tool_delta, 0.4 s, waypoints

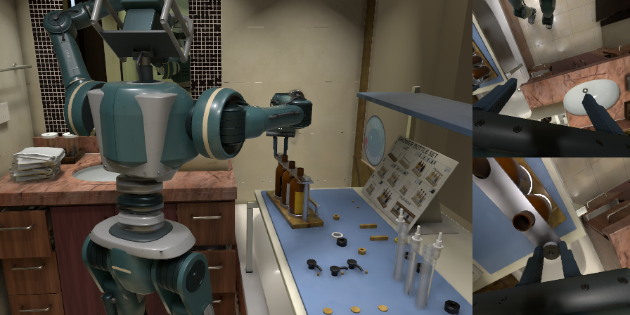R 175 420 1505, 0 100 2, -97 0 22, 27. L -308 48 1437, 0 100 0, -90 0 43, 110. Base. Camera 1462, 0 28 96, 100 0 0

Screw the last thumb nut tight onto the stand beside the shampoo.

R501500502502500591492 L501500500 B500500500
